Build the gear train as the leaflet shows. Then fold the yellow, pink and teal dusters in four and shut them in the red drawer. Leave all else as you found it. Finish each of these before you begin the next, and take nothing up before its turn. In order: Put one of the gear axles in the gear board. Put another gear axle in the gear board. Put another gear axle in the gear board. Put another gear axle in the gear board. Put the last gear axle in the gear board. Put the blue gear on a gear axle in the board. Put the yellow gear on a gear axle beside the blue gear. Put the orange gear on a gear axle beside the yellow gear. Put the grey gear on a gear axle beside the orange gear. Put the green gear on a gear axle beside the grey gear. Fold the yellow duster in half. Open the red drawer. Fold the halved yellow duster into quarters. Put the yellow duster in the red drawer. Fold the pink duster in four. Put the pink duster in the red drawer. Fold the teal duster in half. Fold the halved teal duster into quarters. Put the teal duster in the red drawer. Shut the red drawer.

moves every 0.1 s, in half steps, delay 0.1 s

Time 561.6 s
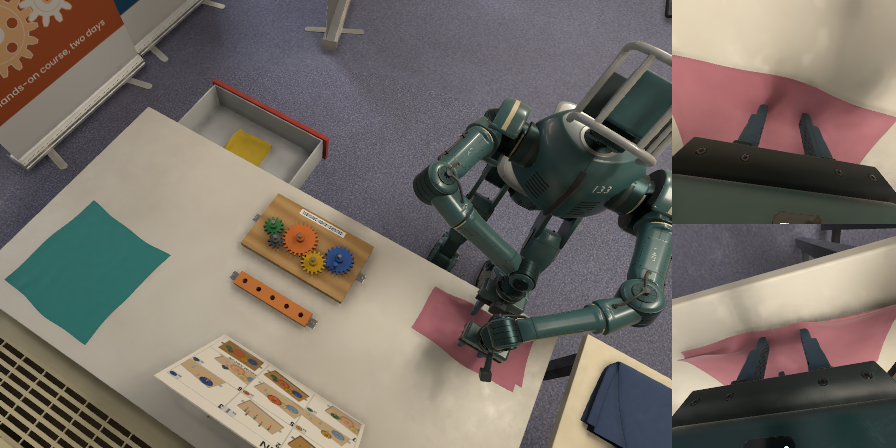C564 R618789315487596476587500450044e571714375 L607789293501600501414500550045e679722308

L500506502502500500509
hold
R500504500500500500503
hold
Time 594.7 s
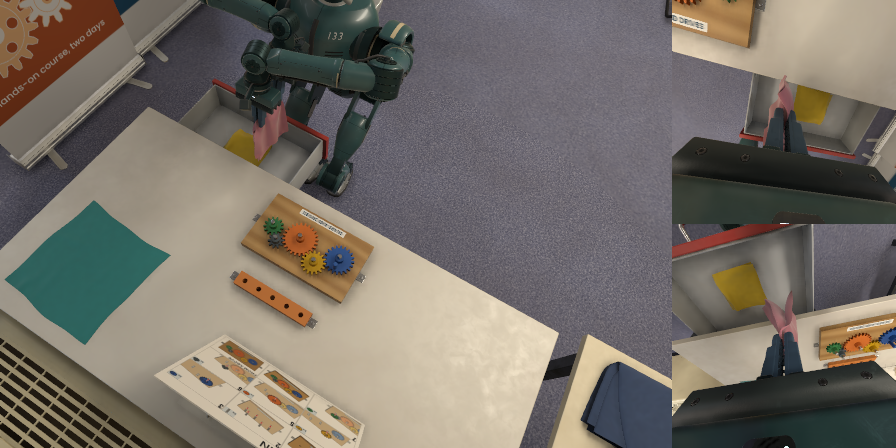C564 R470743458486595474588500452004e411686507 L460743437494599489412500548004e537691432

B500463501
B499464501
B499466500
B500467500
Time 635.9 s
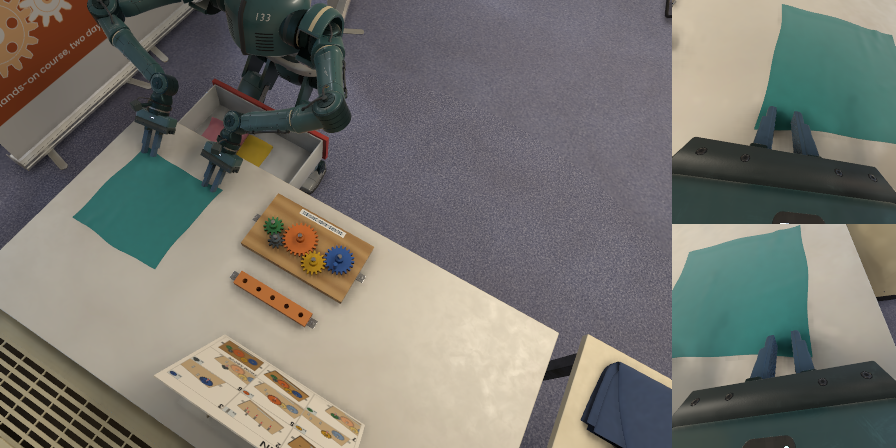C564 R372788438471564429407500537021e338736532 L421788409458564436416500555022e510720430

R509504517 L511502517
R510504521e498496506 L512502521e506496500
R514504523e498496506 L514502525500498500500e504496500
R514504523e498498506 L516502525e506498500
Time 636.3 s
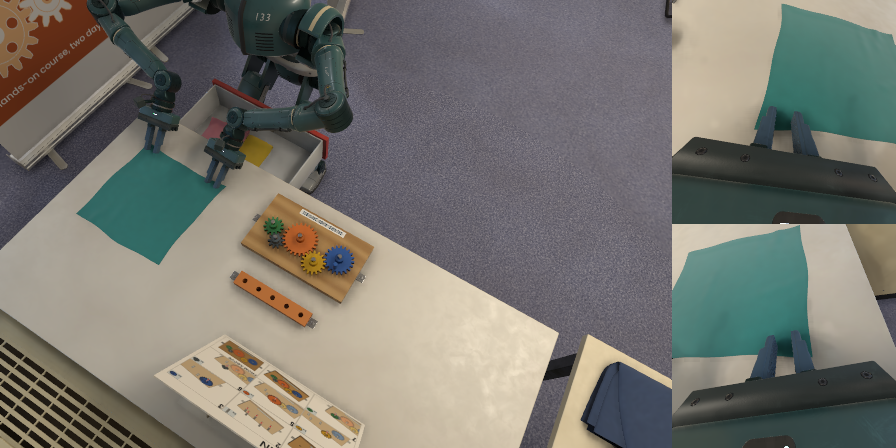C564 R374788442471564429407500537021e338736534 L423788412458564436416500555022e511720430

R514504525 L516504527e506500500
R516504525 L516504525
R516504525 L516504527
R514504525 L516504527
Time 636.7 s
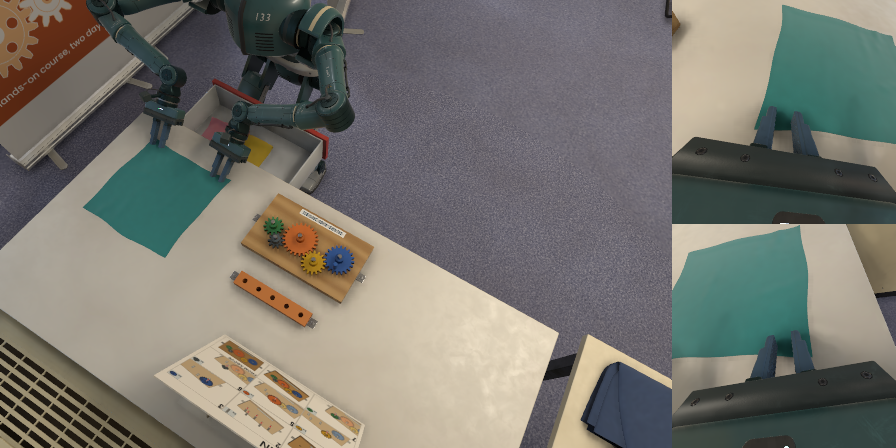C564 R377788447472564429407500537021e337736535 L426788418458564435416500554022e512720431

R514504527 L516504527
R516504527500498500500 L516504527
R516504525 L518504527
R514504525 L516504527e500496500
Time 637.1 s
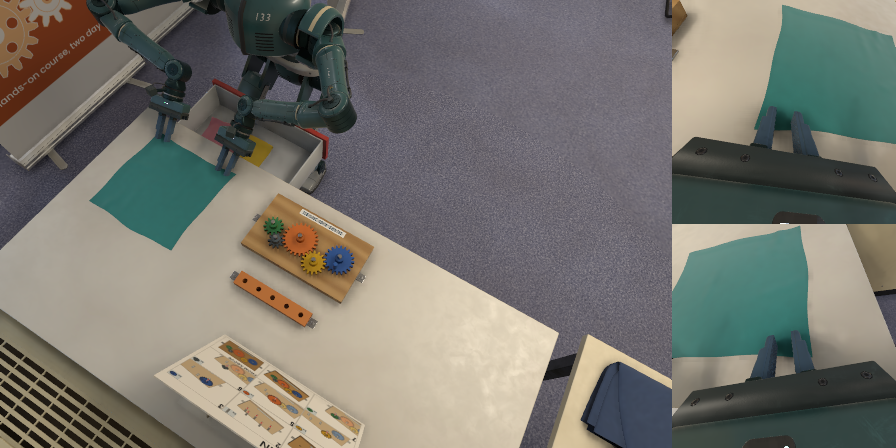C564 R380788453472564428407500537021e336737537 L429788424458564435416500554022e514721431

R512504523502500500500 L516504525
R512504521 L514504523
R511504517 L511504517502498498500
R507504511 L507504511
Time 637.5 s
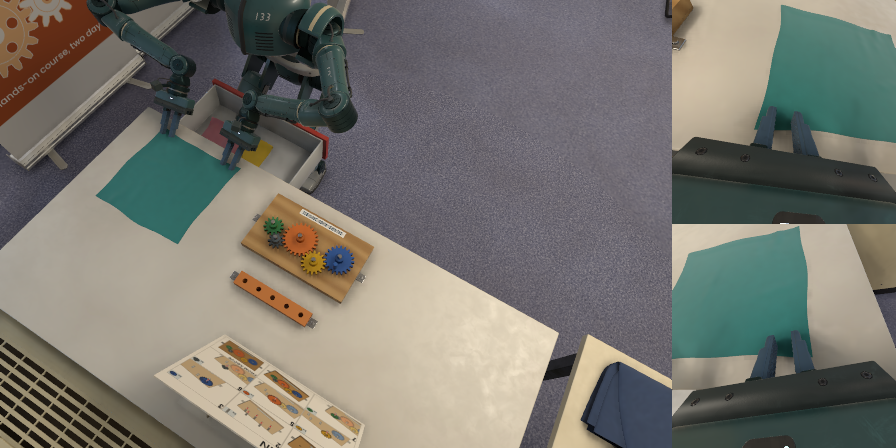C564 R383788458472564428407500536021e336738537 L432787429458564435416500554022e514720431

R502504504 L504504506
hold
hold
R500502500 L500500500
R500498500 L500496500
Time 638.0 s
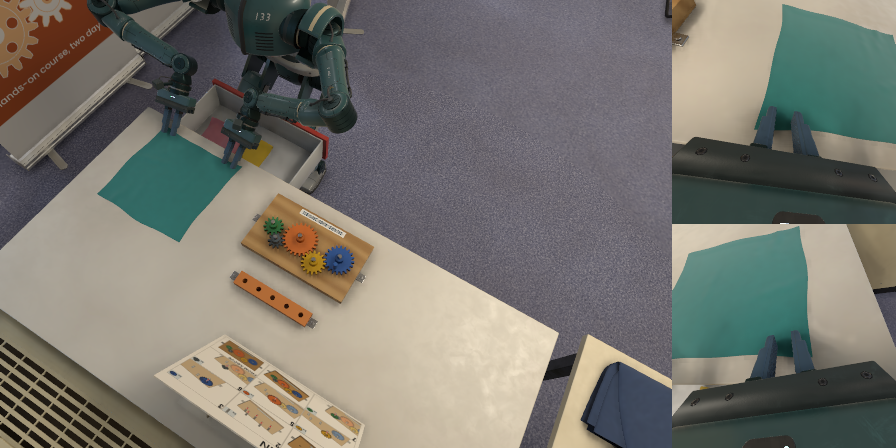C564 R384788459472564428407500537021e336738538 L433787430459564435415500553022e514721431

R500492500 L498490500
R500486500e500486498 L498484500500502500500
R498480498502496500500e500476500 L498480498500504498500
R496480494504492502503e498476504 L496480496500508496503
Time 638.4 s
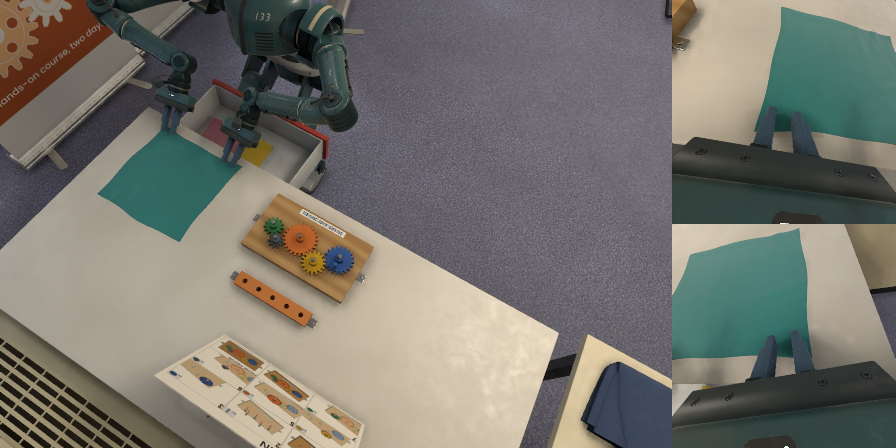C564 R384786459472565429407500536021e336737538 L433785430459565436416500554022e515719431

R495484490508488503500 L493484489503514490500
R493490485512484503503 L489490485503520486500
R489496481518478505500 L487496483503526484500
R488498479519474508503 L485500483503530482505e511472509
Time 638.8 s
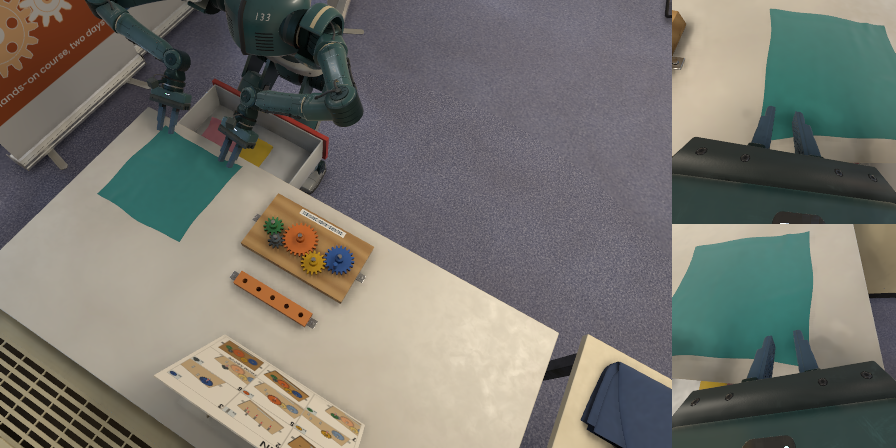C564 R382783457478569431404496527027e335732539 L431782427457569442423505563025e518715432

R488498479520472506500 L486500479506530480500
R487498481518472505503 L487498481506530480500
R487498481518472505500 L487498481506530480500e504486504
R487498481520470506500 L487498481504530480505e502498500
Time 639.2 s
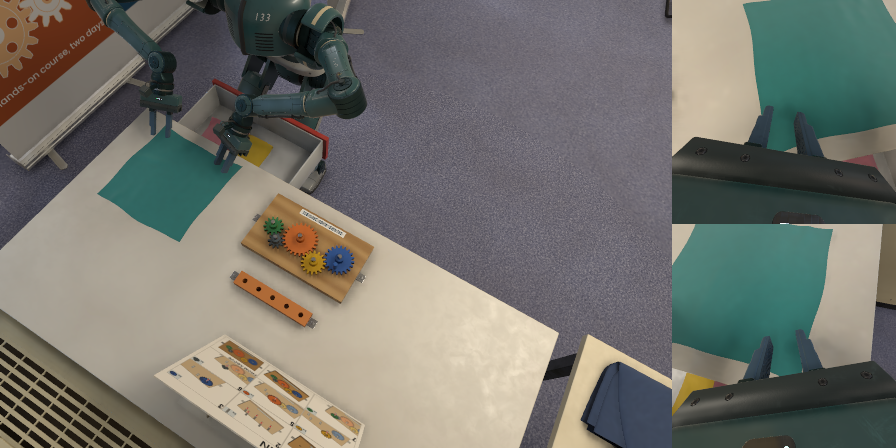C564 R380783452487577437401488506033e335727540 L428782423456577454440512579030e519710434

R487500481520470506500 L487500481504530480500e496496500
R487498481519472508505 L487500481504530480503e488488501
R487498481519472508500 L487498481504530480500e482482503
R487498481518472505503 L487498481503530482500e480484502
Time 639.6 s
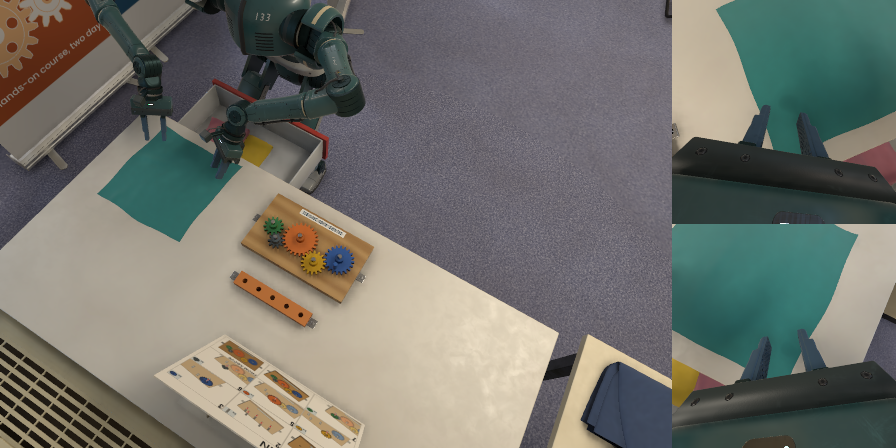C564 R377782448495585447403484483038e336722538 L426782419459585466460517590038e518708434

R485500481518472505500 L489498481505530482500
R487498481519472508500 L488498479506530480505
R487498481519472508500 L490498479504530480500
R485498483518472505505 L489500481504532480503
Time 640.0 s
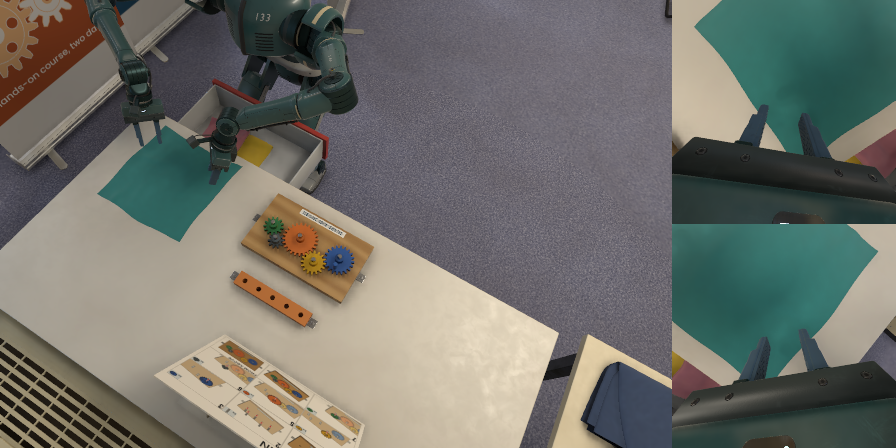C564 R374782444501591459409484462041e338720533 L423782415465591478483517597043e514706434

R485498483518472505500e518490469 L489498481504532480500
R485498483519472508503e523492462 L489498481504530480503
R485498483519470508500 L490498479504530480500
R485500483520472506503 L492500479504530480500
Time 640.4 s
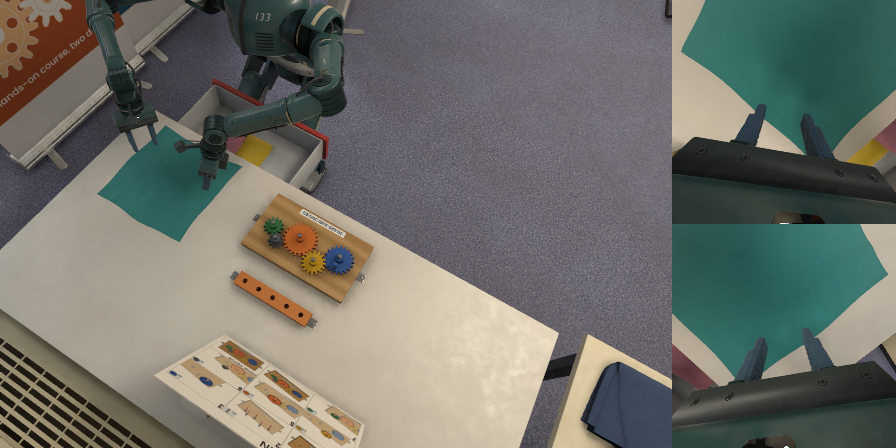C564 R371782440503596472420486442049e342719527 L421781411475596487507515599049e507708433

R483498483518472505500 L490500479505530482500
R485498483517472507500 L492498479505530482505
R485498483517472507500 L492498479504530480500
R485498483520472506504 L492498479504530480500
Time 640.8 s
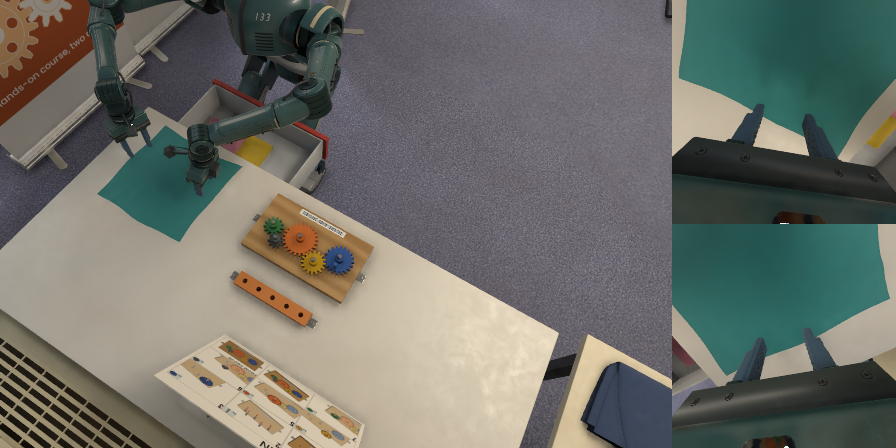C564 R367781437503599486434492425052e348720519 L420781406487599496530508595054e498710432

R485498487518476505500 L491498481503526484500
R489498489514480505500 L493498483503522486500
R491498491508486505500 L495498490501516490500
R494498494506490502500 L497498492500510494503
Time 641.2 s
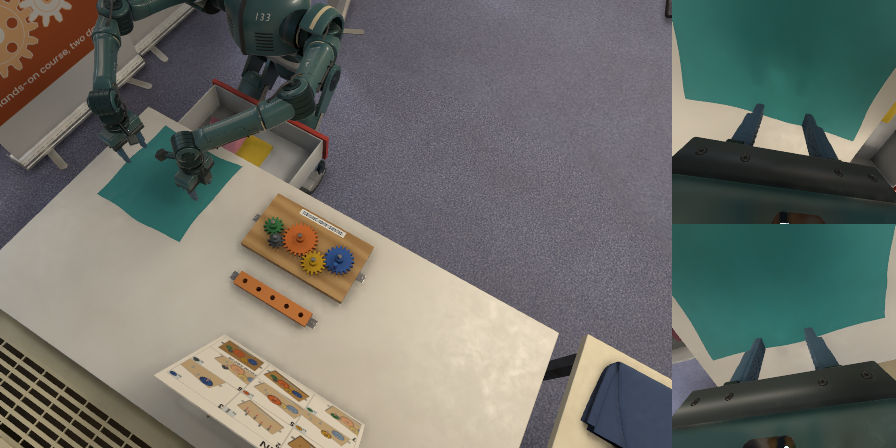C564 R365781434501600498447499415056e356721510 L418781403498600500547501588054e487713433

R496500498 L498500496500506496500
hold
L500500500
hold
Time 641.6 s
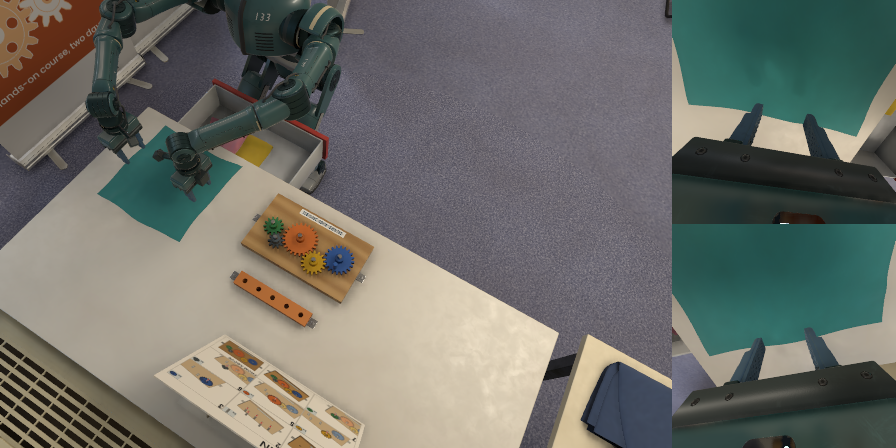C564 R364781433500600500450500413056e358721508 L418781402500600501551499586057e484714434

hold
hold
R500504498 L500506498
R500510498 L500512498
R498520498 L500520498
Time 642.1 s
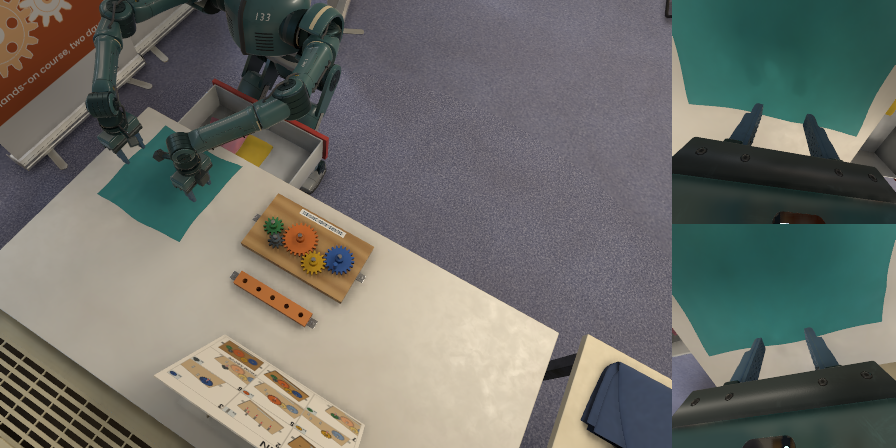C564 R364781433500600500450500414056e358721508 L418781402500600500551499586057e484714434

R498524498 L500522498500498500500
R498526498 L502524498
R498524498 L502524498
R500518498 L500520498
